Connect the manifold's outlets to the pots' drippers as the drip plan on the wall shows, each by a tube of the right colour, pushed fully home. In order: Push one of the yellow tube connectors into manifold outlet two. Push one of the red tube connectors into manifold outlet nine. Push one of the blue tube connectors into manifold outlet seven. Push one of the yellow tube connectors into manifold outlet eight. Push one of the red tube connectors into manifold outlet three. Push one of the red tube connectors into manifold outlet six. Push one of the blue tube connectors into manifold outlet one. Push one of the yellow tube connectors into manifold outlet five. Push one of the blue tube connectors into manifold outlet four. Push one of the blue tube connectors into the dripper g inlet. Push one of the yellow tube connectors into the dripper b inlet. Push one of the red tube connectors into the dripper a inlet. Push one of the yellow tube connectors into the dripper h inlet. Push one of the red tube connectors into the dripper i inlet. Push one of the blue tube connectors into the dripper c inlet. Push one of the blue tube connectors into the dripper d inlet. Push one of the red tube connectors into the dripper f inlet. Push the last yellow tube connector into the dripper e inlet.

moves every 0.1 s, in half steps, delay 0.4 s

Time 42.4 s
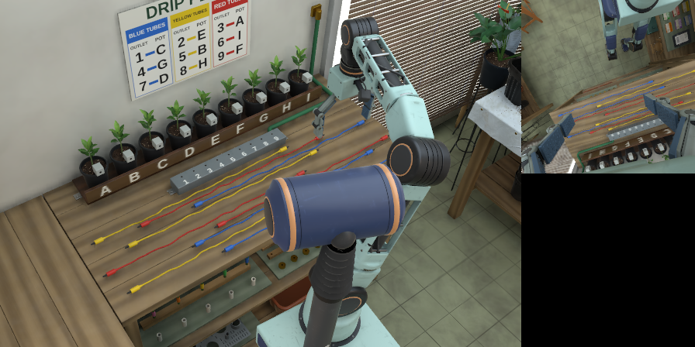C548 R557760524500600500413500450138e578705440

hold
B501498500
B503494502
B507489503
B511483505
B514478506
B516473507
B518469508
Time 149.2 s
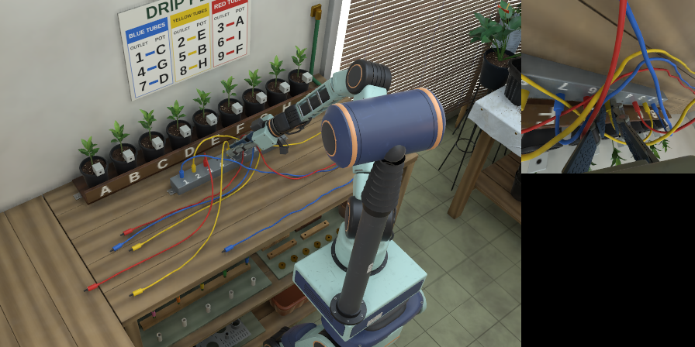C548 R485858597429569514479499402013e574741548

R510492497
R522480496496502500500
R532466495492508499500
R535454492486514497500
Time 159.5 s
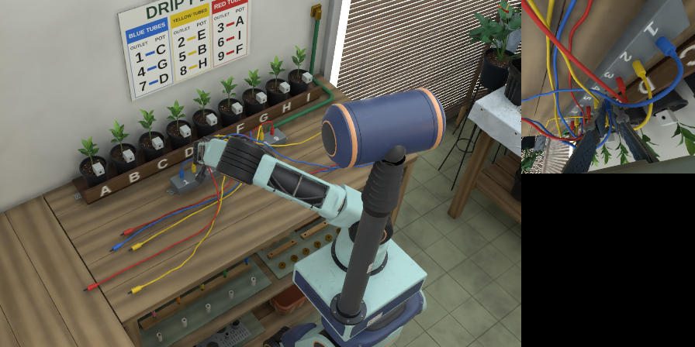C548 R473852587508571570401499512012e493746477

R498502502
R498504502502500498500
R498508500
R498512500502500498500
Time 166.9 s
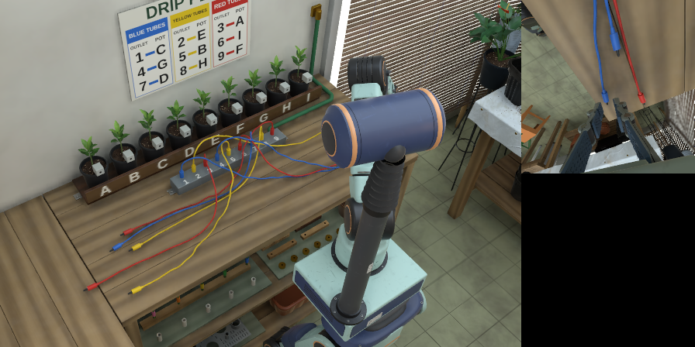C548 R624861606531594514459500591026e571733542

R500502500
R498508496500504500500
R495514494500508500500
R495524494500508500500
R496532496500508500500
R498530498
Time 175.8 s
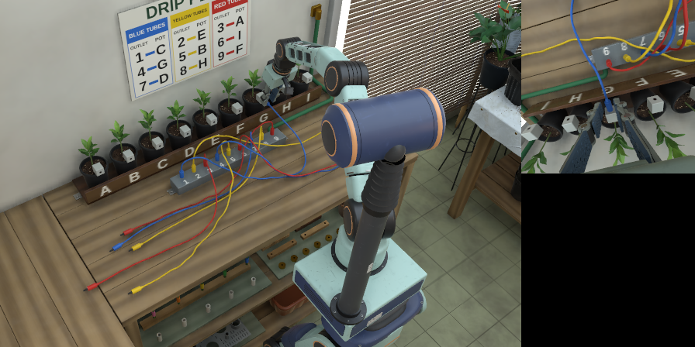C548 R515836640482594527419501441026e560738545

R448504405498478500500
R448506401498478500500
R450506402498480500500
R448506403498480500500
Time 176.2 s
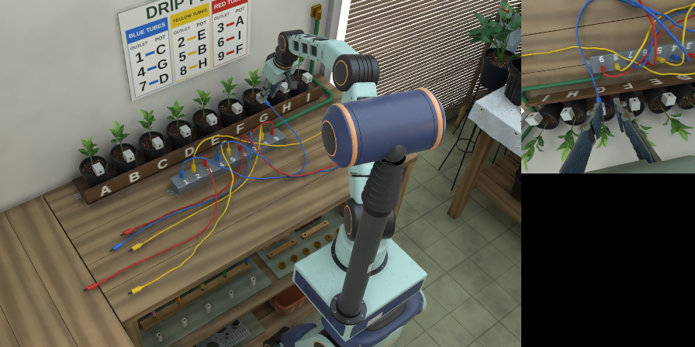C548 R511825626478594525428501430026e563725535

R446506401498478500500
R448506403498478500500
R450508402498480500500
R448508401498480500500
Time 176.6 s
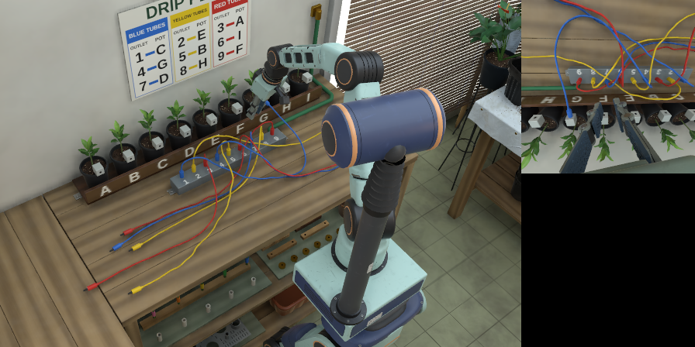C548 R500826605474594521440501420026e562717526

R448506403498478500500
R450506402498478500500
R450506398500478500500
R450506402500480500500
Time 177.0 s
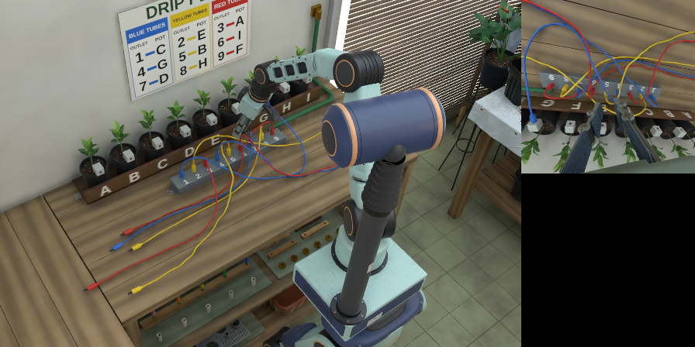C548 R490827586471594517452501412026e560714520

R448506403498480500500
R448508401498478498500
R448508403498478500500
R448506399500478500500
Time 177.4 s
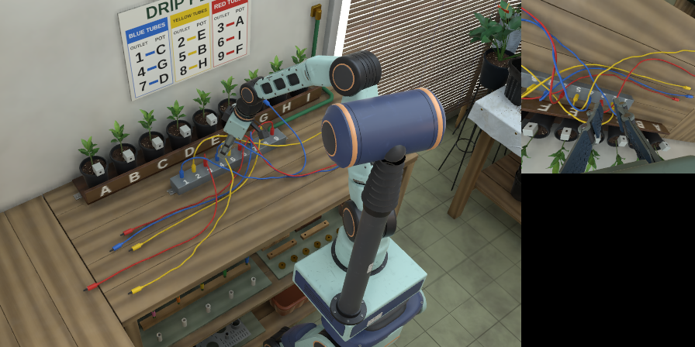C548 R478829562469594512468501405026e556710512

R450506402500480500500
R448506401498480500500e475504490
R448508401498478500500
R448506403500478500500
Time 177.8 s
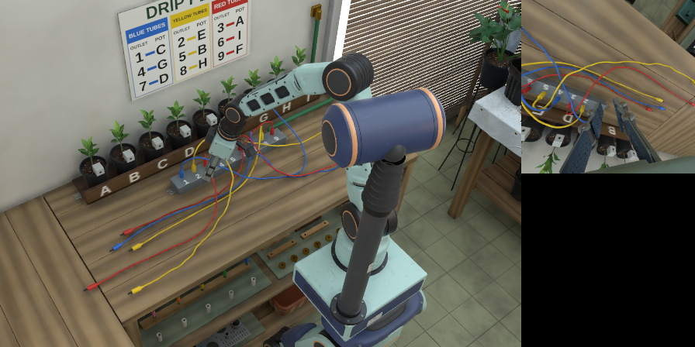C548 R468830544468595507481501402026e552709508

R448506401500478500500
R450506402498480500500
R450508404498480502500
R448506403498480502500
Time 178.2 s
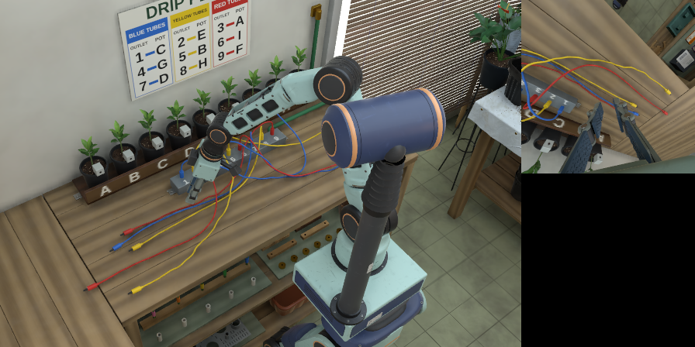C548 R455832520468595501499501400026e543710504

R448508401500478500500
R448510403500478500500
R447522413500480502500
R446536423498480502500
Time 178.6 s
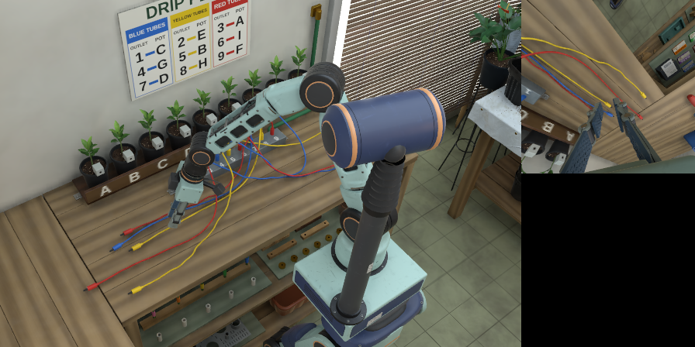C548 R446833501468595497512501401026e536711501

R448558441498478500500
R452572459498478500500
R463578471500480502500
R476574484500482502500
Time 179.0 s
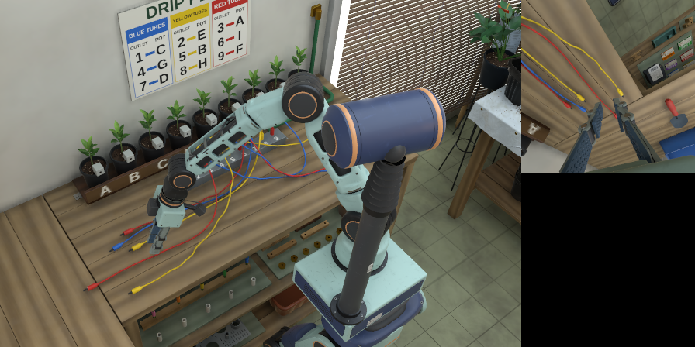C548 R433837478469595491530501405026e521719497

R489560493500486502500
R498542500498490502500
R502526500
R500512502500498502500
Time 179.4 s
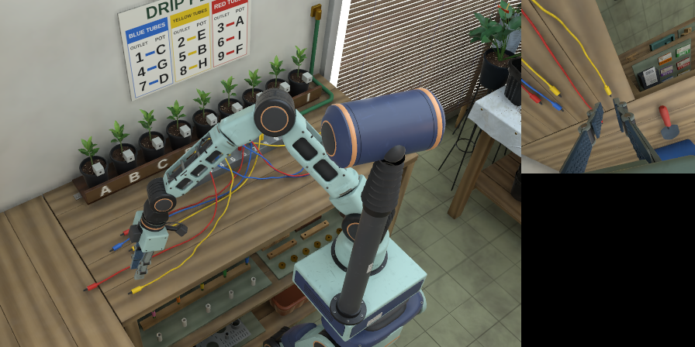C548 R424852470472595486544500410026e508732498

hold
R500502500
hold
hold
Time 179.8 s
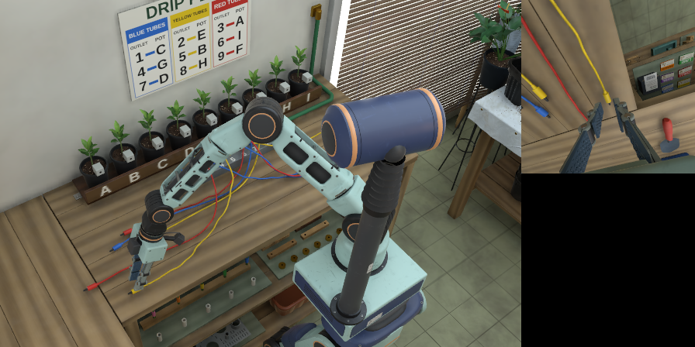C548 R423861469472594484550500413026e505736500

R502506502498498500500
R502516502498496500500
R502528502498496500500
R500532502498496500500
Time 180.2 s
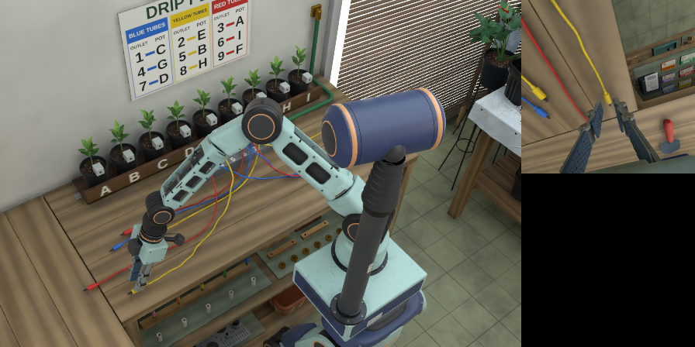C548 R423861469471594484550501413026e505736500

R500528502
R500520500500498500500
R500512498
hold
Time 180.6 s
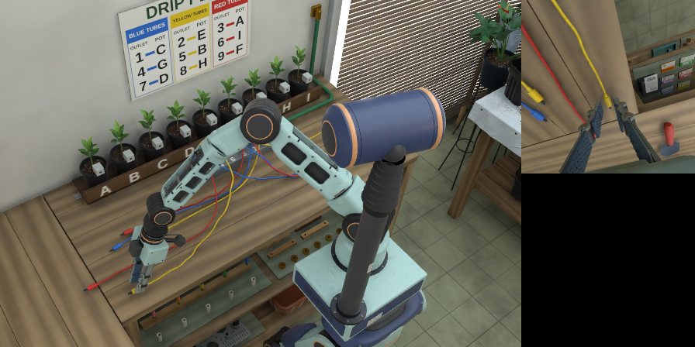C548 R423865470472594482552499415026e504740503

R500506500
R500506500500500500490
R500506500500500500490
R500506500500500500490
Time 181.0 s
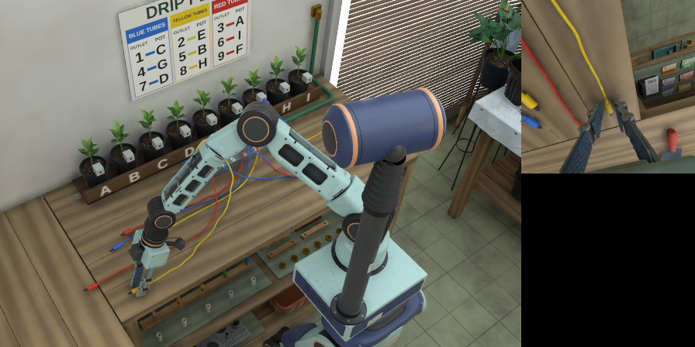C548 R423868470472594481553499415026e503741503

R500504502500500500484
hold
hold
R500504500
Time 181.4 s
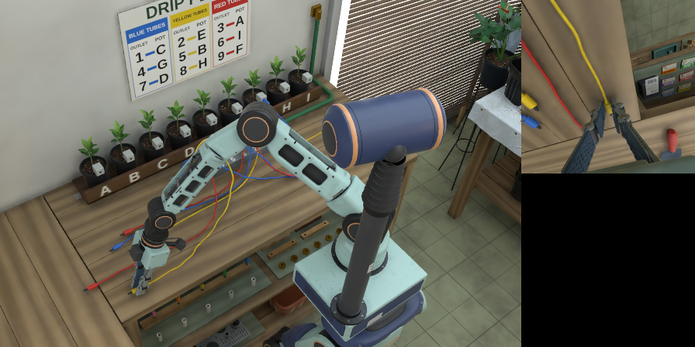C548 R423869470472594481553499415014e503741503

hold
hold
hold
R500496500
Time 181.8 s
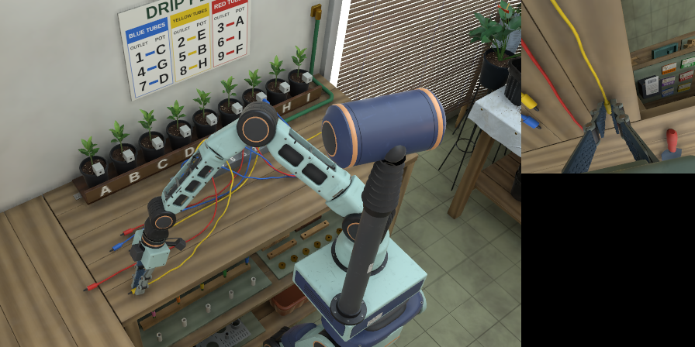C548 R423869470472594481553499416013e503741503

R500486500500502500500
R500460502500508500500
R502434502498514500500
R500414500498522500500
R498406504498530500500
R496410520498532500500
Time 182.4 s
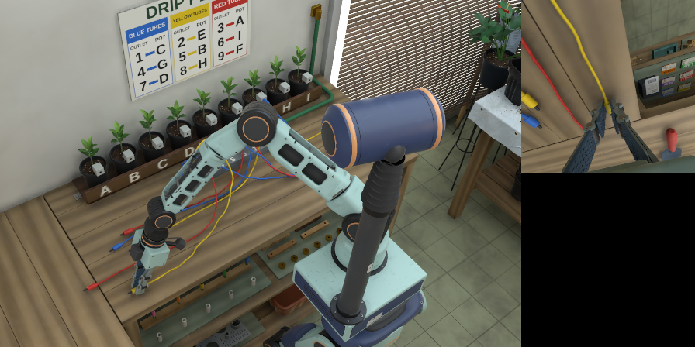C548 R423866470471594482552499415012e504738502

R492422543498534500500
R487438568496534498500
R484452584496534498500
R481460594498534500500
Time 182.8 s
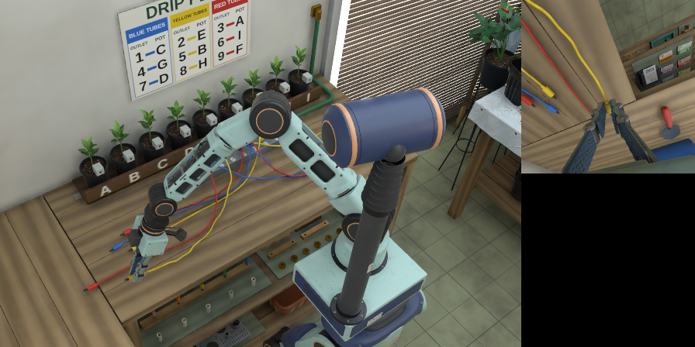C548 R423848471468594486536499407012e513726497

R483460596498534502500
R484462598498534502500
R488470600498534500500e508502519
R492480601498534500500e504506520
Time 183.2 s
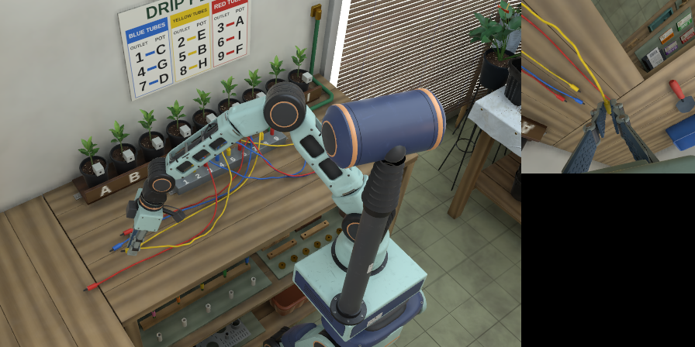C548 R421836484466594492514496401012e518722497

R496488603500534500500e502508518
R500492606500534500500e498510518
R500496606498534502500
R502498606498534502500
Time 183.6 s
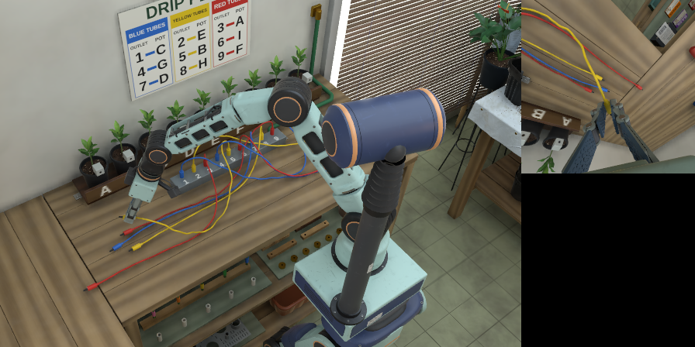C548 R417828507464593500485494401012e520722502

R502498602498534500500
R499502597500534500500
R498512583500534500500
R494528561500536502500
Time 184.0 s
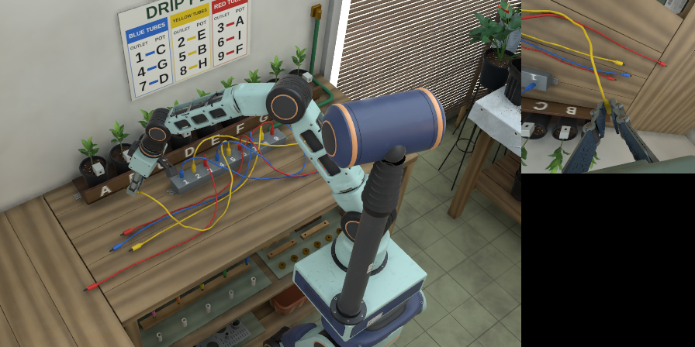C548 R417826527464593507464493407012e520724506

R490542541498534502500
R487550527500532502500
R486548519500530502500
R486540517500526500500
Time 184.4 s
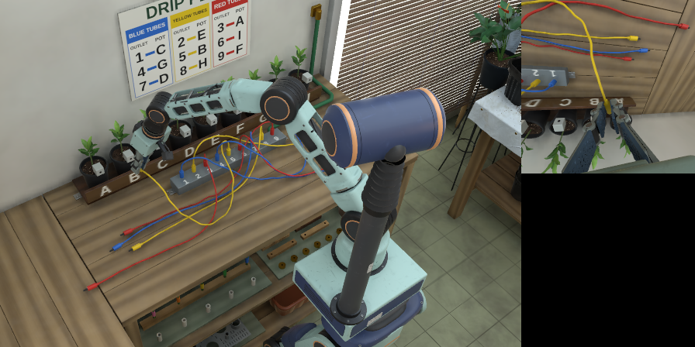C548 R417827548467593514441491419012e517729510

R488526519500516500500
R490512517500508500500
R491504513
R493500507
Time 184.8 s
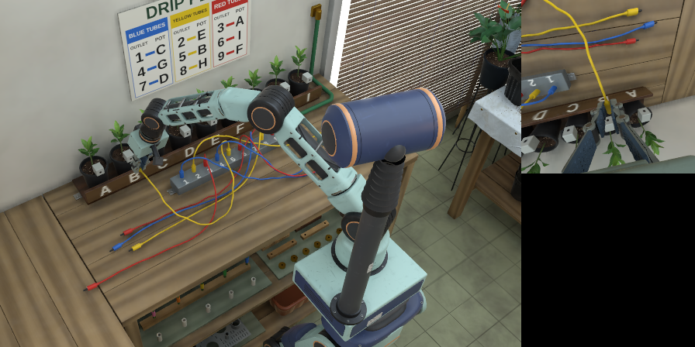C548 R415838556471593521422490438012e508738508

R496500504
hold
hold
hold
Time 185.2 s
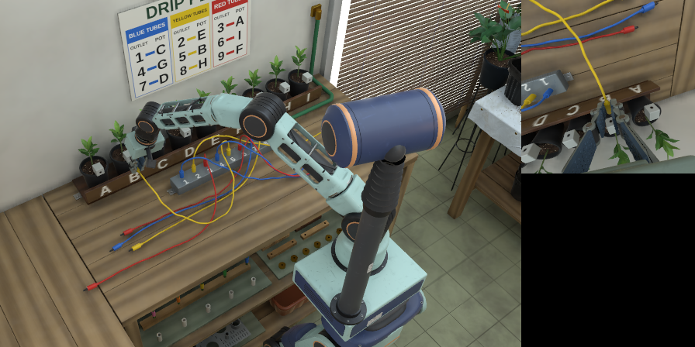C548 R412841559473594523419490443012e505742509

R498500504
R499500506
R501500510498500498500
R499500514
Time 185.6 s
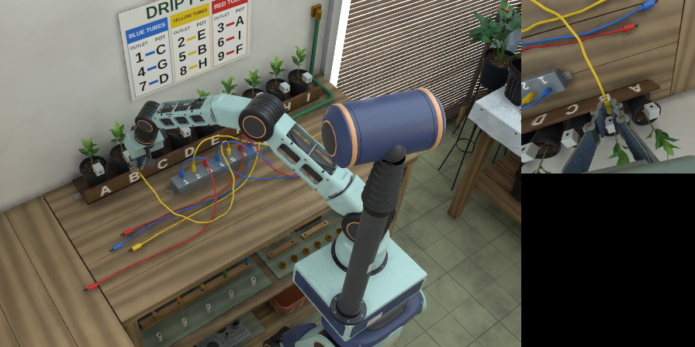C548 R412841559473593523419490443012e505742509

R496502519
R492502519498500500500
R488500517
R486500517
